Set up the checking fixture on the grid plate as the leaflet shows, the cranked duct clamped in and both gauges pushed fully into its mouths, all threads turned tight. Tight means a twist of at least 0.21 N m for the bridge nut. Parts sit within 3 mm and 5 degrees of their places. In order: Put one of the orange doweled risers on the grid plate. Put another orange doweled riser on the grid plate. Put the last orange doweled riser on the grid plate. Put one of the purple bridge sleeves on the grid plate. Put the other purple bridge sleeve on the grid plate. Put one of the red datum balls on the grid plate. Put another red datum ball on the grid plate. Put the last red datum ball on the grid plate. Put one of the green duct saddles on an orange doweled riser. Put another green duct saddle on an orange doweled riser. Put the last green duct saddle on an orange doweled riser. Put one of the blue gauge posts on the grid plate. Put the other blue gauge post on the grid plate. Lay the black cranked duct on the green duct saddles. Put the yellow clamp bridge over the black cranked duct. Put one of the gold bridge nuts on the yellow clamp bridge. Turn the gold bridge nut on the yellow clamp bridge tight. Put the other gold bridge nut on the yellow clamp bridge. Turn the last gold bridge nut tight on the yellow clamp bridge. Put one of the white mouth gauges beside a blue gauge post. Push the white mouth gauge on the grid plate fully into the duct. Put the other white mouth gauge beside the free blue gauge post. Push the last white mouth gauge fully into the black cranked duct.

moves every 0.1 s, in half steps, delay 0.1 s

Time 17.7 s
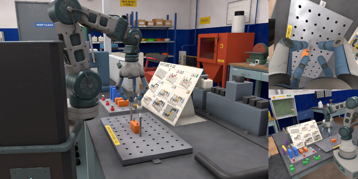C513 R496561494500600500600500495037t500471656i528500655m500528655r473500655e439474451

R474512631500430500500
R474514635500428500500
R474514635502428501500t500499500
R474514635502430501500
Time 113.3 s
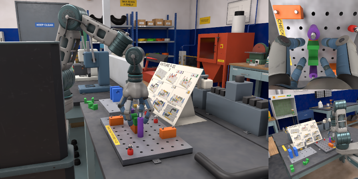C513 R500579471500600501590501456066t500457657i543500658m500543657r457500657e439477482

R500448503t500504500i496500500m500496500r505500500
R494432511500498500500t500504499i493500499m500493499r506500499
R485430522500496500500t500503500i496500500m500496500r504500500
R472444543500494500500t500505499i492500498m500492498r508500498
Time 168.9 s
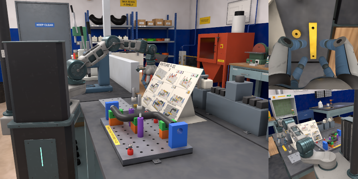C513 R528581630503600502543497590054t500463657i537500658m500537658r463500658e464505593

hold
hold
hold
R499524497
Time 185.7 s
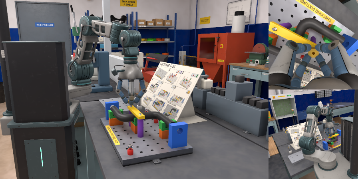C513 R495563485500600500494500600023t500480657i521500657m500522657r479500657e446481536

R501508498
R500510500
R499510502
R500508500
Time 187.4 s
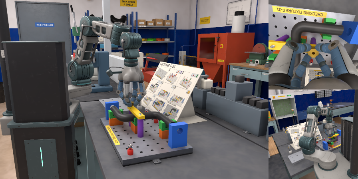C513 R495565485500600500544500590023t500479657i521500657m500521656r479500657e447482535

R502502501500614500500i480501490r518501491
R502502501500614500500i481501490r518501491
R502502501500616500500
R502502501500616500500
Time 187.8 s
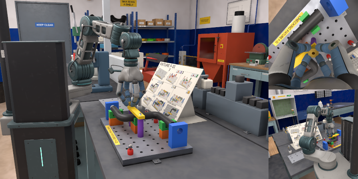C513 R495565485499600500596500529023t500479657i521500657m500521656r479500657e447481535

R502502501498614499500
R502502501498614499500
R502502501500614500500
R502502501500614500500
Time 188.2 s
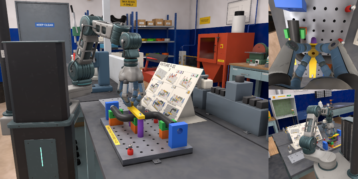C513 R495565485500600500586500450023t500479657i521500657m500521656r479500657e447481535

R502502501500614500500
R502502501498614499500
R502502501498614499500
R502502501500616500500
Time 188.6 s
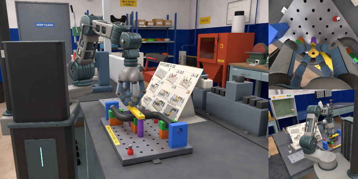C513 R495565485499600500522500402023t500479657i521500657m500521656r479500657e447481535

R503502499500614500500
R500502500500614500500
R500502500498614499500
R500502500498614499500
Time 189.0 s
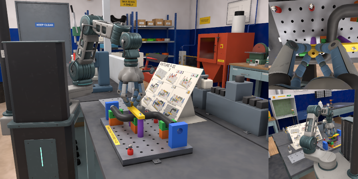C513 R495565485500600500443500418023t500480657i521500657m500522656r479500657e447481535

R500502500500614500500
R500502500500614500500
R500502500499612502500
R500502500499612502500
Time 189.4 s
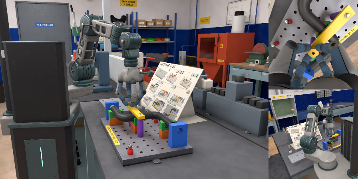C513 R495565485500600500401500487023t500480657i521500657m500522656r479500657e447480535

R500502500500606500500t500508496i485500493m500486493r514500493
R500500500500568500500t500503499i495500498m500495498r505500498
R500500500500526500500t500499500i501500500m500501500r499500500
Rt500497500i503500500m500503500r497500500
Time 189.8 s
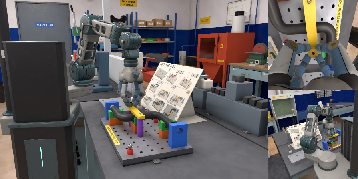C513 R495565485500600500415500553024t500479657i521500657m500522657r479500657e447480535

Rt500495500i504500500m500504500r495500500
hold
Rt500497500m500502500r498500500
R500500500t500498500i502500500r499500500
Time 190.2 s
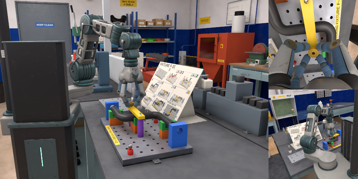C513 R495565485500600500416500555032t500475657i525500657m500526657r474500657e447480535

Ri502500500m500501500r499500500
Rt500499500
R500502500500494500500
R500502500500454500500
R500500500500412500500r499500500
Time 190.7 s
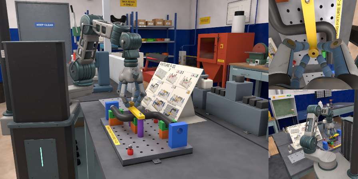C513 R495566485500600500413500550035t500473657i528500657m500527657r473500657e447480535

R500500500500390500500e497504503
R500500500500386500500
R499500502501386498500
R500500500501386498500
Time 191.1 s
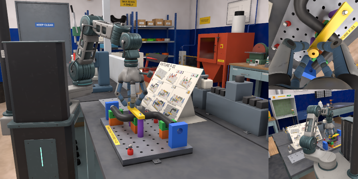C513 R495565485500600500403500474035t500472657i528500657m500527657r472500657e447481535

R500500500500386500500
R500500500500386500500
R500500500500386500500
R498500499500386500500
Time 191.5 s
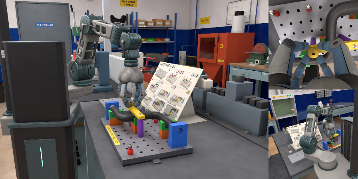C513 R495566485500600500454500411035t500472657i528500657m500527657r472500657e447481535

R500500500500386500500
R500500500500386500500
R500500500502386501500
R500498500502386501500e498508499
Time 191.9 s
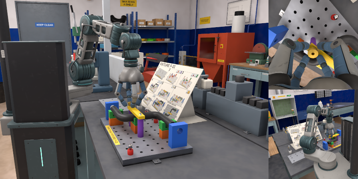C513 R495566485500600500535500406035t500472657i528500657m500527657r472500657e447481535

R500500500500384500500
R499500502500384500500
R500500500500386500500
R501500498500386500500
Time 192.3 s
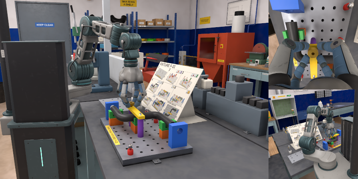C513 R495565485500600500593500463035t500472657i528500657m500527657r472500657e447482535

R500500500500386500500
R500500500500386500500
R500500500500386500500
R500498500500386500500
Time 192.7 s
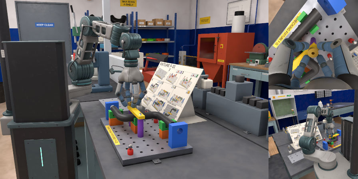C513 R495566485500600500590500544035t500472657i528500657m500527657r472500657e447482535

R499498502500386500500
R500500500500386500500
R500500500500386500500
R500500500501386498500
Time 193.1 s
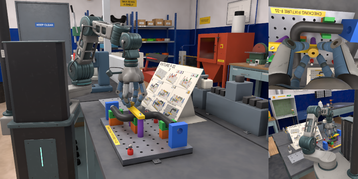C513 R495565485500600500529500596035t500472657i528500657m500527657r472500657e447482535

R500500500501386498500
R498500499500392500500
R500500500500432500500
R500500500500474500500
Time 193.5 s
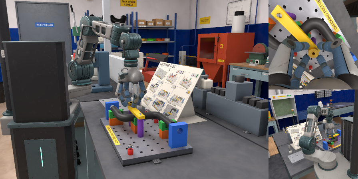C513 R495565485500600500453500588035t500472657i528500657m500527657r472500657e447482535

R500500500
hold
hold
Rt500504500i495500500m500491500r510500500
R500502500
